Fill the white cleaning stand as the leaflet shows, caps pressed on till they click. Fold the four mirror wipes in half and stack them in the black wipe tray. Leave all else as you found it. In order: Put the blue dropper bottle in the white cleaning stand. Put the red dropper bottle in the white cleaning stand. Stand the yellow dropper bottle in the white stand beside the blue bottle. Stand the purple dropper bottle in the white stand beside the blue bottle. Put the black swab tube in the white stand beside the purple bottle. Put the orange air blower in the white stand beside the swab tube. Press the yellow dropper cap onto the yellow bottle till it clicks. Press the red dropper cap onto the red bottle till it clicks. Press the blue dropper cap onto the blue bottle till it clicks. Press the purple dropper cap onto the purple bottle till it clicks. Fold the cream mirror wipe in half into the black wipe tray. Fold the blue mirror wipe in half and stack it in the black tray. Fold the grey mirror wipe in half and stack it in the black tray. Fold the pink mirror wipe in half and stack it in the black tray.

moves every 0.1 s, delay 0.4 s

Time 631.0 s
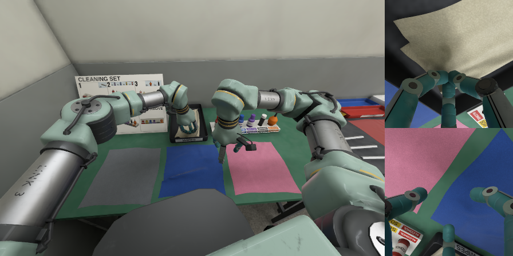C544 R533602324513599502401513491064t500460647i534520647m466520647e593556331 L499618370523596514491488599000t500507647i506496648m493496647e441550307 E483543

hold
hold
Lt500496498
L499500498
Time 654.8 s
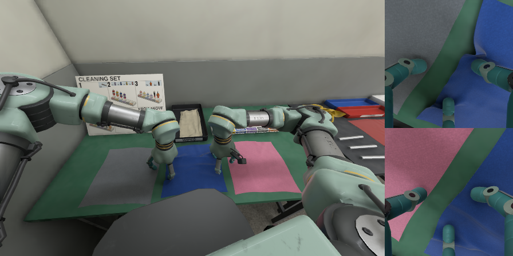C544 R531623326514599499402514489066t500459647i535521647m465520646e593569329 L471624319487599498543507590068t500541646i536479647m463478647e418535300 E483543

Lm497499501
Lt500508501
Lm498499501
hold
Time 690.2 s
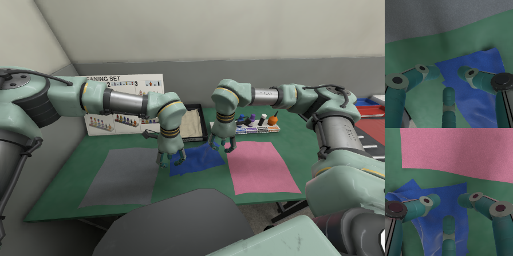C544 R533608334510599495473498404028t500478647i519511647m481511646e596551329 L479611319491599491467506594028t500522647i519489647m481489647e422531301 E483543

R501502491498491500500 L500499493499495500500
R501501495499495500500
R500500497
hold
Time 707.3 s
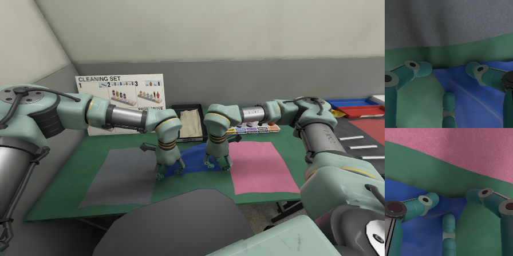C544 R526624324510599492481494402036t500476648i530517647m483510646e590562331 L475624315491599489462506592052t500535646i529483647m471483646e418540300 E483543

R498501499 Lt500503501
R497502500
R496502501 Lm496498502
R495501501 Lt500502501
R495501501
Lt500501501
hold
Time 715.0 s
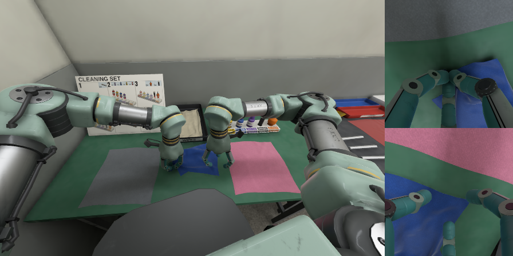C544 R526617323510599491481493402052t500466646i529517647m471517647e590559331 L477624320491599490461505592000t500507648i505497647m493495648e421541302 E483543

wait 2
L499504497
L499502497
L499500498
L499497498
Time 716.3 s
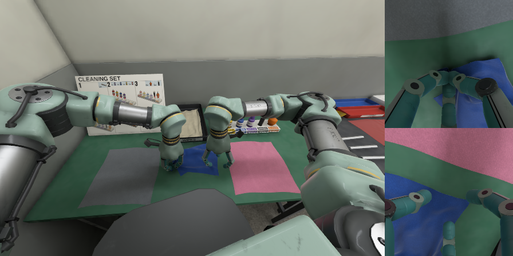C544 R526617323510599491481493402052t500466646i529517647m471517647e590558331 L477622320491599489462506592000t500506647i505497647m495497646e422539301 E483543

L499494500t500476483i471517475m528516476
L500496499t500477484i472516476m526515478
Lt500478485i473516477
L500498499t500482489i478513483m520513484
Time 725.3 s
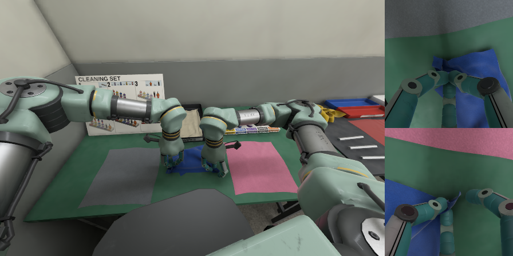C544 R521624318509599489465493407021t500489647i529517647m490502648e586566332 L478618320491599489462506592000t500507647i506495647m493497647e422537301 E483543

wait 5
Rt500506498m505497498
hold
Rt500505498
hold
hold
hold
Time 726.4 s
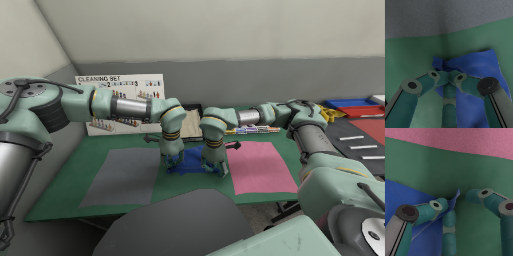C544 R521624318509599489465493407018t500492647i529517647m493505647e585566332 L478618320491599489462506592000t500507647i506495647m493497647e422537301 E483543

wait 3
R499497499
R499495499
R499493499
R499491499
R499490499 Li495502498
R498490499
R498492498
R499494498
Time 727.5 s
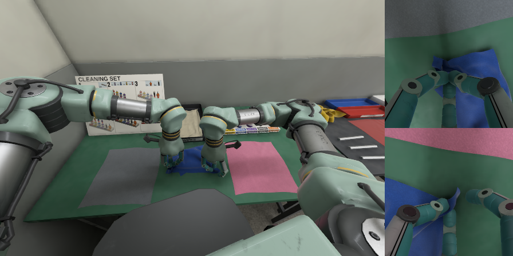C544 R521623318509599489465493407018t500492647i529517647m493505647e585565332 L478618320491599489462506592000t500507647i506495647m493497647e422537301 E483543

hold
hold
hold
Ri492495500
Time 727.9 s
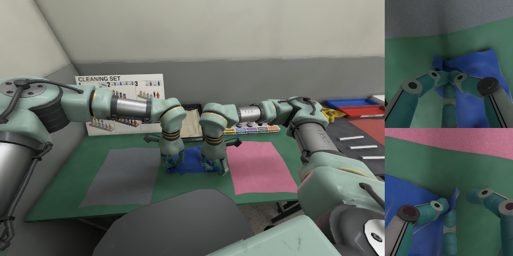C544 R521620318509599489465493407018t500492647i529517647m493505647e585563333 L478618320491599489462506592000t500507647i506495647m493497647e422537301 E483543

Ri493496502
Ri493496502 Lm505503497
Ri492495501
Ri490494499
Ri489494498
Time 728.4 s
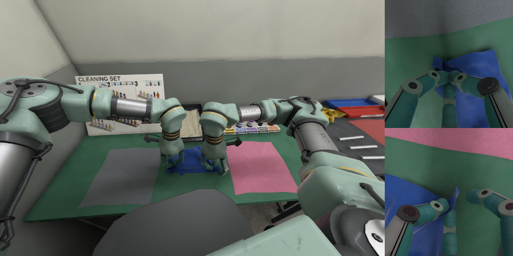C544 R521619317509599489465493407016t500492647i526515647m493505647e585563333 L478618320491599489462506592000t500507647i506495647m493497647e422537301 E483543

Ri488493496
Ri489494496
hold
hold
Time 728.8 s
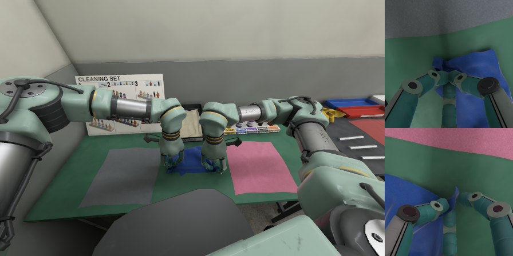C544 R521619317509599489465493407008t500492647i516509648m493505647e585563333 L478618320491599489462506592000t500507647i506495647m493497647e422537301 E483543

hold
hold
hold
hold
Li495502497
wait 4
L499498498m504503498
L499497498t500504500i502497500m497499500
L500495498t500518501i516490501m485492501
L500494497t500525500i524485500m477487500
L500494497t500523499i522488500m480488500
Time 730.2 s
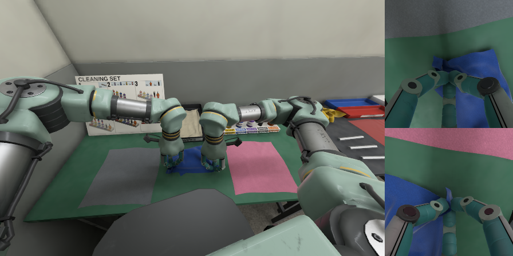C544 R521619317509599489465493407003t500492647i509505646m493505647e585563333 L478618320491599489462506592000t500507647i506495647m493497647e422537301 E483543

L499494497t500513499
L499495497t500505500i505498500
Lt500501500
Lm500499500
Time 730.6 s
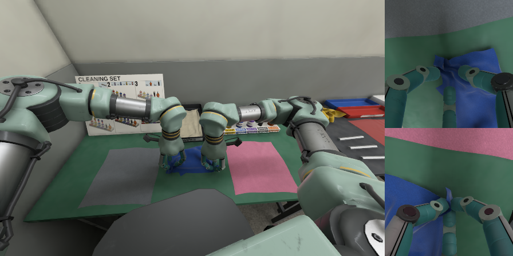C544 R521619317509599489465493407003t500492647i509505646m493505647e585563333 L478617320491599489462506592044t500531647i525483647m474486647e422536301 E483543

Lt500499500i500501500
hold
hold
Lt500499500i499501500m501500500
hold
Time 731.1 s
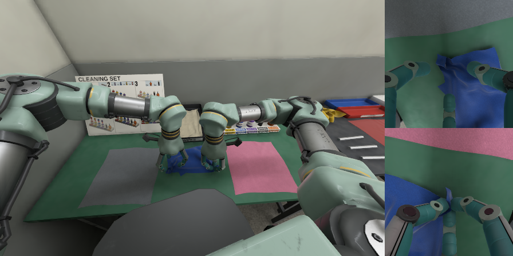C544 R521619318509599489465493407003t500492647i509505646m493505647e585563333 L478616319491599489462506592053t500534647i529482647m470483647e421535300 E483543

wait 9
L499500499t500499500i498502500m501501500
L499501498t500492498i490507497m510506497
L498504498500501500500t500497500i497502500m503502500
L497505497500502500500t500494498i492505497m508505497
L497507497500503499500t500486495i483510492m517510493
L497508497t500499500i497501500m502501500
L497508497500502500500t500505502i507496503m494496503
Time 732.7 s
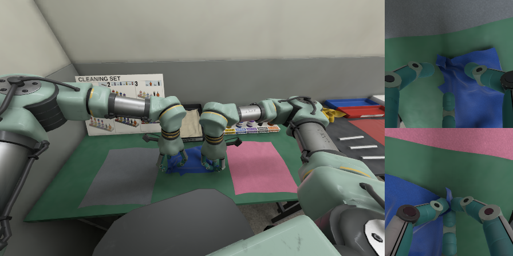C544 R521619317509599489465493407003t500492647i509505646m493505647e585563333 L478617319491599489462506592040t500529646i523487646m476486645e421536300 E483543

L497507497500502500500t500508504i512493505
L498504497
L498503498500501500500m497499501
hold
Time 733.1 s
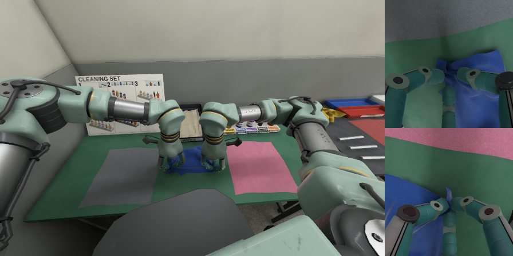C544 R521619317509599489465493407003t500492647i509505646m493505647e585563333 L477620319491599489465507593030t500526645i518490645m481489644e420538301 E483543

hold
hold
hold
L499500499
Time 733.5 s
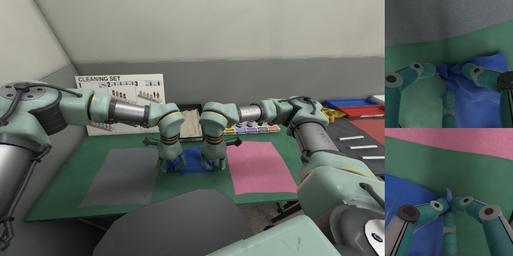C544 R521619317509599489465493407003t500492647i509505646m493505647e585563333 L476621318491599489466507594042t500529647i525486647m475486647e420539301 E483543

L499502499
L499504498
L500505498
L500505498
L500504499
L499503499
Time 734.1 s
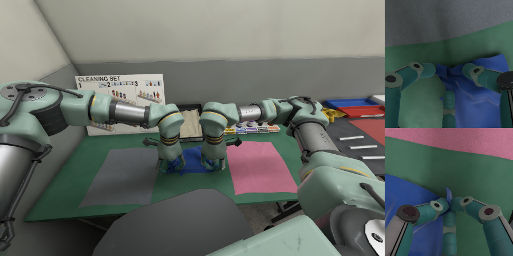C544 R521619318509599489465493407003t500492647i509505646m493505647e585563333 L476622318491599489466507594042t500529647i525486647m475486647e420539301 E483543

L499503499
hold
Lt500501500
hold
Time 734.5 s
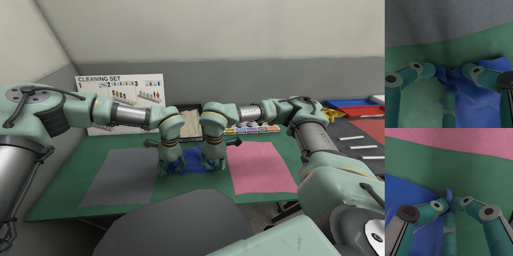C544 R521619317509599489465493407003t500492647i509505646m493505647e585563333 L476624318491599489466507594042t500529647i525486647m475486647e420540301 E483543

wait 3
Lt500491500m508505500
hold
Lt500490500
Lt500488499m507505500
Lt500488499m508507500
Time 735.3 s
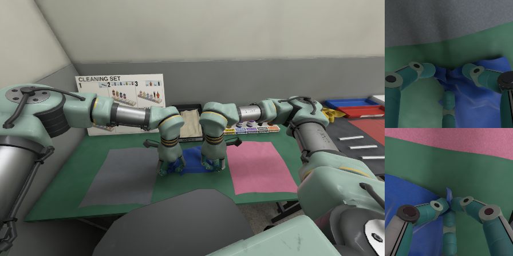C544 R521619318509599489465493407003t500492647i509505646m493505647e585563333 L476624319491599490466507594040t500527647i525486647m476486646e420541301 E483543

Lt500493499m507507500
Lt500503500m508508499
Lt500507501m508508497
Lt500507501m507507496
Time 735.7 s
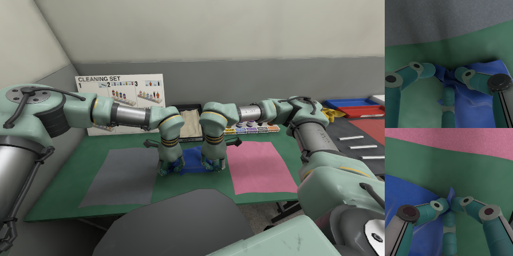C543 R522618319509599489464493407003t500492647i509505646m493505647e586562334 L478623320491599490467507594026t500513646i525486647m482489647e421540303 E483543

Lm503504496
L498502499t500504501m498499498
Lt500508502m496496501
Lt500511503m495495502
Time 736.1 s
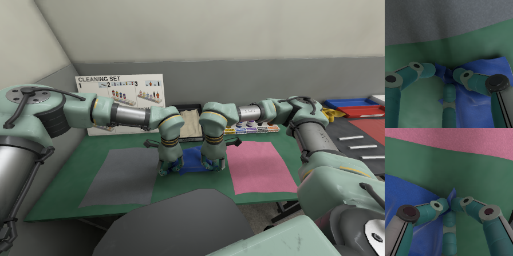C543 R522618319509599489464493407003t500491647i509505646m492505647e586562334 L478623320491599489467507594023t500516646i525486647m487494646e421540303 E483543

Lt500514504
Lt500515504m498498501
Lt500516505m498498501
Lm499499501
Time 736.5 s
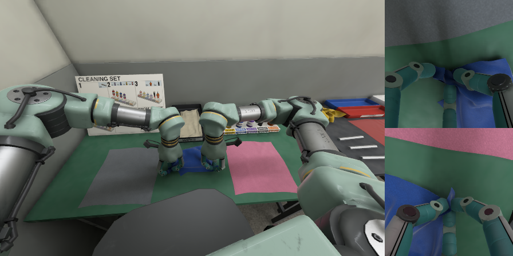C543 R522618319509599489464493407003t500491647i509505646m492505647e586562334 L478624320491599489467507594025t500517645i525486647m486493645e422540303 E483543

Lt500512506
Lt500496504m506503501
Lt500493503
Lt500492502m506503500
Lt500487498
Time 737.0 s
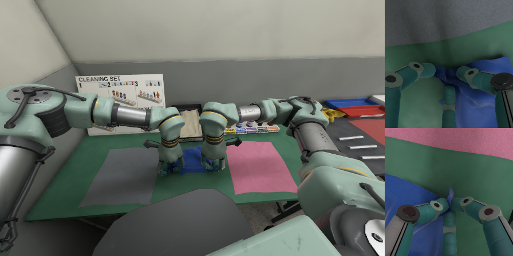C543 R522618319509599489464493407003t500491647i509505646m492505647e586562334 L478623320491599490467507594030t500520647i525486647m483491646e422540303 E483543

Lt500486495
Lt500488492
Lt500501497
Lt500504497
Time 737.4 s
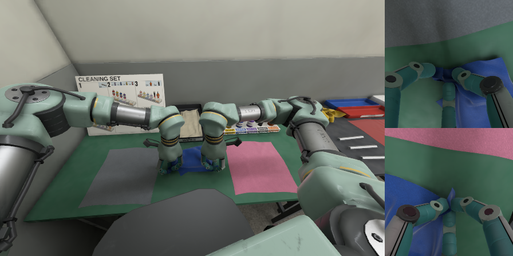C544 R521619318509599489465493407003t500491647i509505646m492505647e585563333 L476624319491599491466506594020t500512650i525486647m489494647e420540301 E483543

Lt500505500m499500501
Lt500503501m499498501
Lt500502502m498496502
Lm497494503
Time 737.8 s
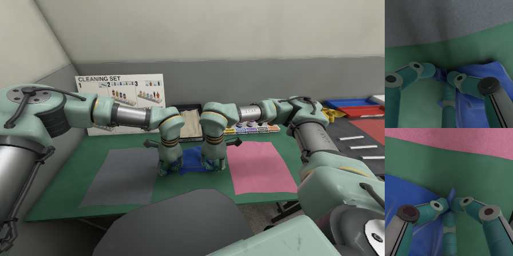C544 R521619317509599489465493407003t500491647i509505646m492505647e585563333 L476625318491599490466507594016t500508645i525486647m490495646e420541301 E483543

Lm496493503
Lm496491504
Lt500494499m505499500
Lm510502498
Lt500495499m512503496
Lm513505494
Lm515506491
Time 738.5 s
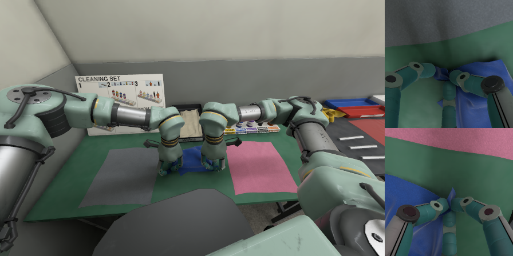C544 R522618319509599489464493407003t500491647i509505646m492505647e586562334 L478624320491599490467507594016t500509646i525486647m491495646e422540303 E483543

Lm514508491
Lt500496498m505505496
Lt500493496m501505498
Lt500491495m500504498
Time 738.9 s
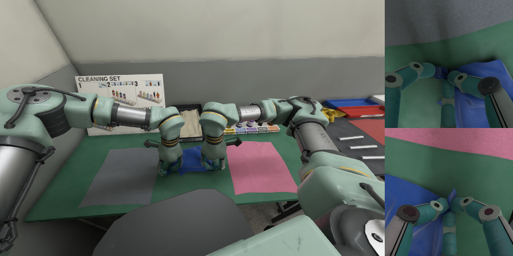C543 R522618319509599489464493407003t500491647i509505646m492505647e586562334 L478624320491599490467507594013t500507646i525486647m495494646e422540303 E483543

Lt500493496
Lt500496498
Lt500498499
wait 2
Lt500497499m500505499
Lt500495498
Lt500492497
Lt500491497
Lt500490496
Lt500490496
Lt500491495
Lt500492495
Lt500494495
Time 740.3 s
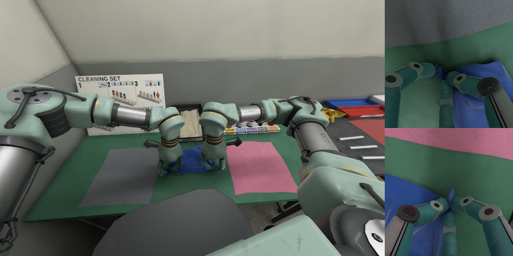C544 R521619318509599489465493407003t500491647i509505646m492505647e585563333 L476625319491599490466507594013t500505646i525486647m495491645e420541301 E483543

Lt500497497
Lt500499499
Lt500499499
Lt500498499
Lt500496499
Lt500495498
hold
Lt500495498
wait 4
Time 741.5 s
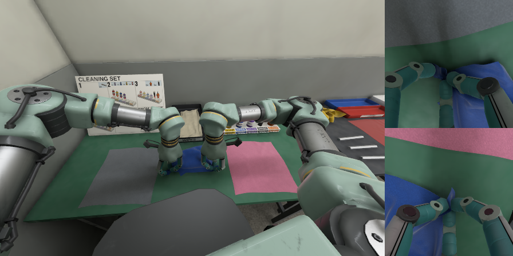C544 R521619318509599489465493407003t500491647i509505646m492505647e585563333 L476625318491599489466507594013t500505645i525486647m495492646e420541301 E483543

hold
Lt500496497
hold
Lt500497498
Lt500498499
hold
Lt500499500
Lt500498499
Lt500496498
Lt500495498
hold
Lt500495498
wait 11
Lt500497498
Lt500498499
Lt500499499
hold
Lt500498499
L499499499
L499498499
L499497499
L500495499t500498499
L500494498
L500493498
L500493498
L500494499
L500495499
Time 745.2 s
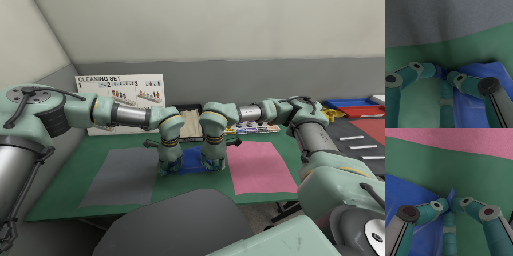C544 R521619318509599489465493407003t500491647i509505646m492505647e585563333 L476624318491599489466507594014t500507646i525486647m494493646e420540301 E483543

L499495499
hold
L499497499
L500498499
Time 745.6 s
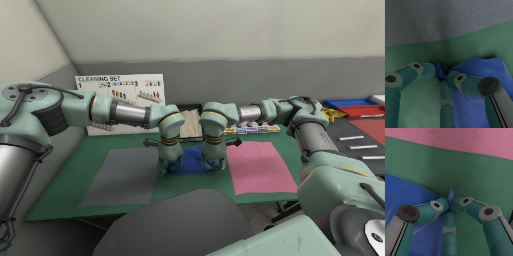C544 R521619317509599489465493407003t500491647i509505646m492505647e585563333 L477622318491599489466507594014t500507646i525486647m494493646e420539301 E483543

hold
hold
hold
hold
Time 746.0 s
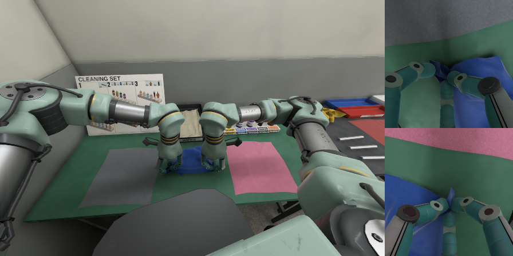C544 R521619317509599489465493407003t500491647i509505646m492505647e585563333 L477621318491599489466507594014t500507646i525486647m494493646e420538301 E483543

Li493504502
hold
Li492504501
Li490506498
Li489507497
Li489507497
Li490505497
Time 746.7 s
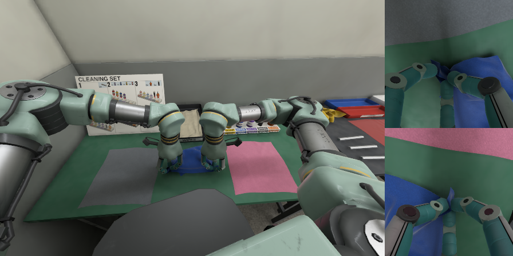C544 R521619317509599489465493407003t500491647i509505646m492505647e585563333 L477621318491599489466507594010t500507646i520488649m494493646e420538301 E483543

hold
Li494503497
hold
hold
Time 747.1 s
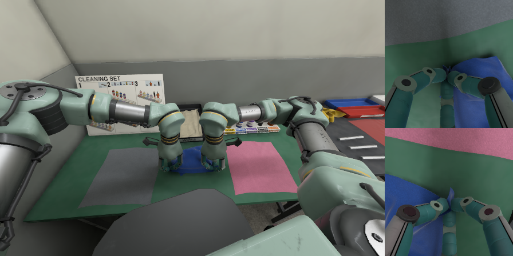C544 R521619317509599489465493407003t500491647i509505646m492505647e585563333 L477621318491599489466507594002t500507646i510495647m494494646e420538301 E483543

R499496500 L499495499
R499492501501500501500 L499491500501500499500
R500487502501500502500 L499486502
R500484503502499502500 L498483503502499498500
R500481504502499502500 L498479504502499498500
R500479505502499503500 L498477504502499498500
R500478506502499503500 L498476504502499498500
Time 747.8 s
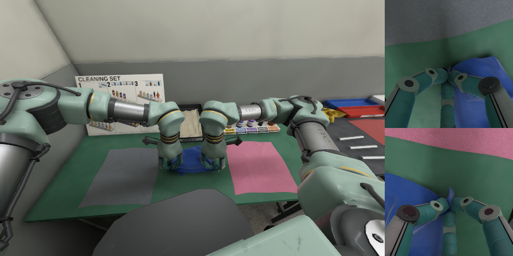C544 R521617318508599490465493407003t500491647i509505646m492505647e586562333 L476619319491599490466507594002t500508646i509495647m493494646e420537300 E483543

R500478506502499503500 L499476504502499498500
R500478506502498503500 L499476504502498498500
R500478507502499503500 L498476504502498498500
R500478507502498503500 L498476503502498497500
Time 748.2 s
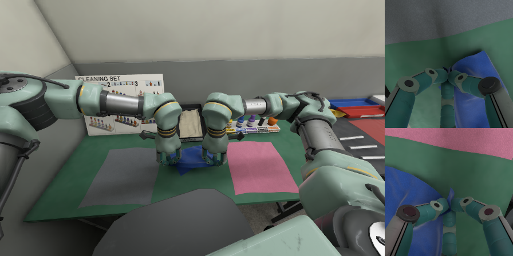C544 R521611320505600492466494406003t500491647i509505646m492505647e588558332 L476612321494600492465505594002t500508646i509495647m493494646e418533298 E483543

R500477507503498503500 L499476503502498497500
R500477508503497503500 L499477503502497496500
R500477508504496503500 L499477503503496496500
R500477508504496503500 L498476503503496496500
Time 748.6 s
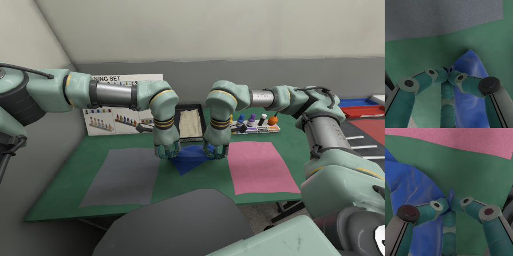C544 R521604323501600494468495405003t500491647i509505646m492505647e590553331 L476603323497600495463504593002t500508646i509495647m493494646e416528296 E483543

R500477508504496503500 L499477502503496496500
R500476508504496503500 L499477502503496496500
R500476508504496504500 L499477502503496496500
R500477509504496504500 L499477502503496496500
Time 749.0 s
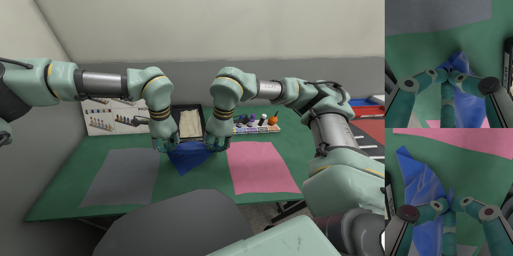C544 R521596327497600499472498404003t500491647i509505646m492505647e592549330 L476596324501600498460503591002t500508646i509495647m493494646e413524294 E483543

R500477509504496503500 L499477502503495496500
R500477510504496503500 L498478502503495496500
R499477510504496503500 L498478502503496496500
R499478510504496504500 L498479502503496496500
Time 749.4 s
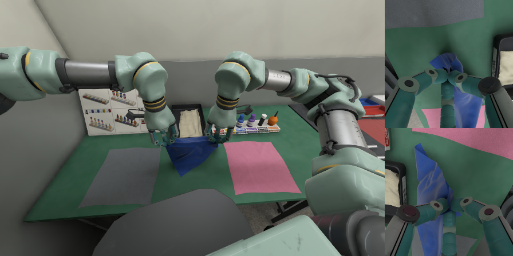C544 R521588330492600503477501403003t500491647i508505646m492505647e594545328 L476588326506600502455501589002t500508646i509495647m493494646e410521291 E483543

R499479510504496503500 L499479503503496496500
R500480511504495503500 L499479503503495496500
R500480512505495503500 L499480503502495497500
R499481512505494503500 L499481502501494497500
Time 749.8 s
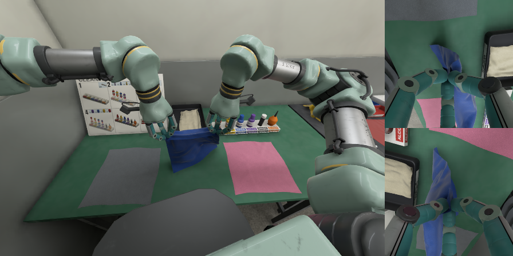C544 R521580334488599507482505402003t500491647i508505646m492505647e595541327 L475580327511599506450500587002t500508646i509495647m493494646e408518289 E483543

R499481512505493502500 L500481503501493497500
R498482513505492501500 L501481503501492496500
R498482514506492501500 L501482503500491497500
R498482515506492501500 L501483503500491497500
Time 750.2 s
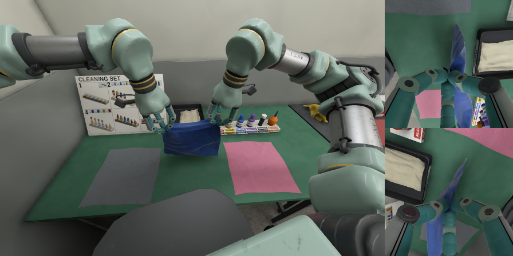C544 R521574339484598512488510401003t500491647i508505646m492505647e597538326 L475574329514599509445500584002t500508646i509495647m493494646e407516287 E483543

R499482515506492502500 L502483503500491497500
R499482515505492502500 L502483503500492496500
R498483516505492502500 L503483504500492496500
R498484517506492501500 L503483504500492497500
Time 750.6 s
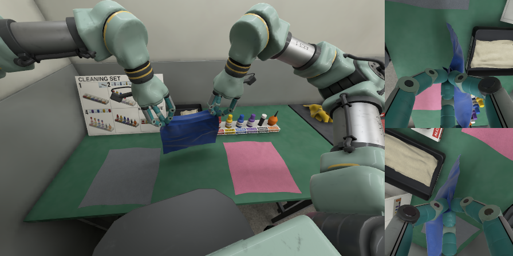C544 R521568344481597516497516401003t500491647i508506646m492505647e597535325 L476567330517598511437502577002t500508646i509495647m493494646e407514286 E483543

R497484517506492501500 L503484504500492497500
R498484518506492501500 L503484504501492497500
R498485518506492502500 L504485503501492497500
R498486517505493502500 L504487503500492497500
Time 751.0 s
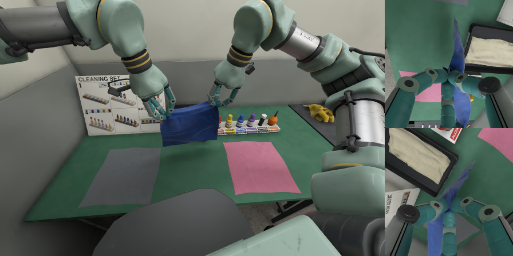C544 R520562351477595520507522403003t500491647i508506646m493505647e597533324 L477562332520597513429505570002t500508646i509495647m493494646e407512285 E483543

R498488514504494501500 L503489502500493497500
R498491510503495501500 L502491502500495498500
R498493507503497501500 L501493501
R498496503502498500500 L501496500500498499500
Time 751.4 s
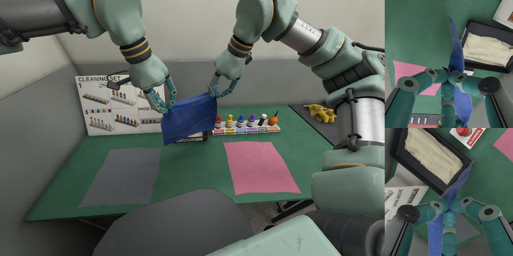C544 R519557358473593523515528405003t500491647i508506646m493505647e596531324 L479557334522596515423508563002t500508646i509495647m493494646e409510285 E483543

hold
hold
L499499498
hold
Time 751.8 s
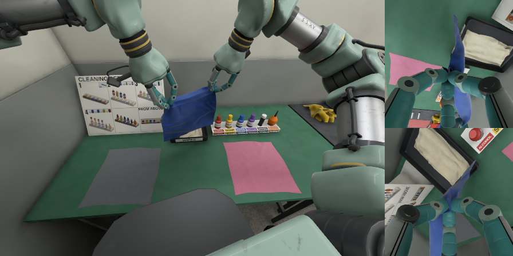C544 R519555361471592525520531407003t500491647i508506646m493505647e595530324 L479555335523596516420509559002t500508646i509495647m493494646e410509284 E483543

hold
hold
hold
hold
